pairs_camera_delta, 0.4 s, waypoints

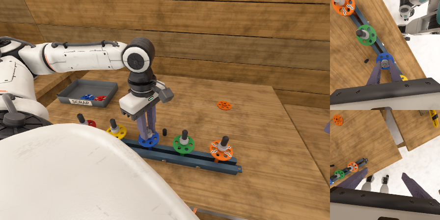R 373 66 259, 0 74 67, 66 50 -56, 128. L -56 73 503, 0 74 67, -60 53 -59, 27. Base. Head 49 42. Camera 515, 0 -74 -67

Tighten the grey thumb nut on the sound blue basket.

R: position x=+0 y=+0 z=+0 | L: position x=+0 y=+0 z=+0 rotation rx=+0.0 ry=+40.6 rz=+36.5 grip=-27 | base forward=+0 left=+0 turn_left=+0.0
